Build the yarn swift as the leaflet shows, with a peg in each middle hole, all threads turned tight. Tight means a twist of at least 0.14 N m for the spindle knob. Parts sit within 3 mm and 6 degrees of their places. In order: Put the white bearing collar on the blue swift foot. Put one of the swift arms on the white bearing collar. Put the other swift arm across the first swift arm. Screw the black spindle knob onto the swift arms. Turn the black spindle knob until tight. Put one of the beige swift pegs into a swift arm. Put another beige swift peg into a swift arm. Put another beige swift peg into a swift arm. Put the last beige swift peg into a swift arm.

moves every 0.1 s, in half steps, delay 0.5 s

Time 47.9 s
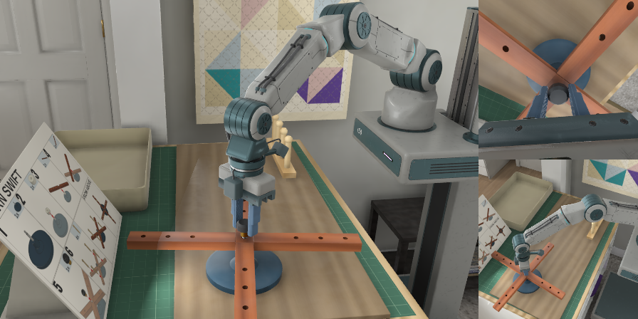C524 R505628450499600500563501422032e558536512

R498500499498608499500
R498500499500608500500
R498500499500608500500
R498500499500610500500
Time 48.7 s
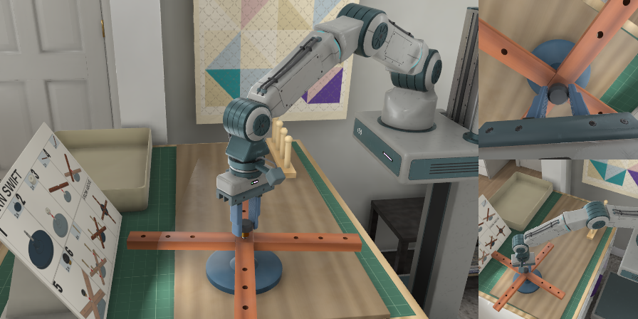C524 R505628450500600501419500442032e565537505

hold
R500500500
hold
R500500500500492500515
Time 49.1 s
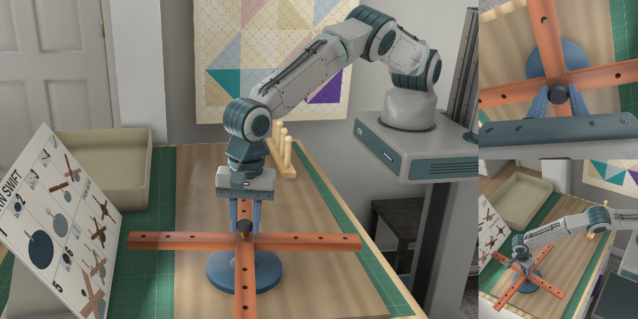C524 R505628450500600501402499519032e569538501

R500500500500454500500
R500500500500412500500
R499500502500392500500
R499500502500388500500
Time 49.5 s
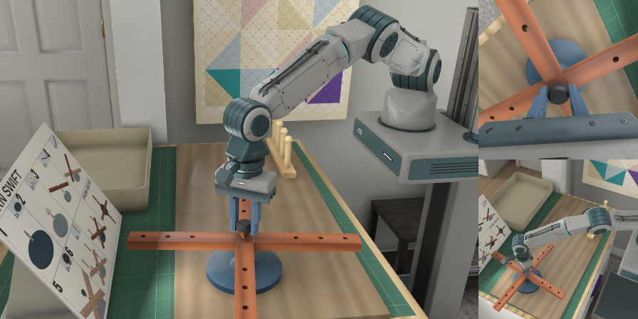C524 R505628450499600500407499537032e570539500

R500500500500388500500
R500498500500390500500
R500498500500390500500
R500500500500388500500
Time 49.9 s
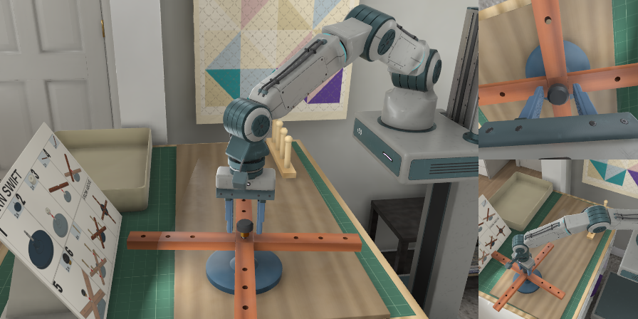C524 R505628449499600501400499494047e569538501

R501500503500388500500
R501500503500388500500
R500498500500388500500
R500500500500390500500
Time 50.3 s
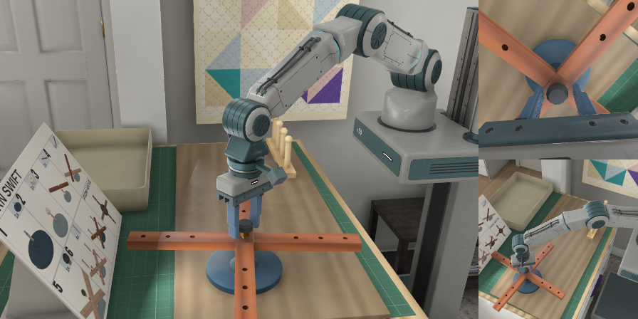C524 R505628449499600500437500422047e565537505

R500500500499390502500
R501500503499388502500
R502498501500388500500
R499500502502390501500
